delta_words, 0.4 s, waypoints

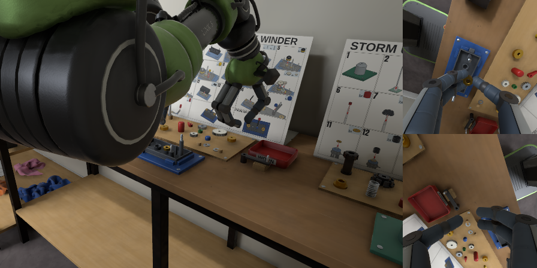R 92 192 545, 0 100 0, -84 0 -54, 21, tips 0 -20 129, 12 18 130, -12 19 130. L -89 207 626, 0 100 1, 31 -1 95, 7, tips 0 12 145, 12 -12 146, -12 -12 147. Base. Camera 302, 2 37 93, 100 -5 0

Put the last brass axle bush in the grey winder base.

R left 1 away 1 close 1t500500500i500500500m500500500 L right 7 down 44 near 20 cw 5 close 7t500494497i500505498m500506498 B500500500
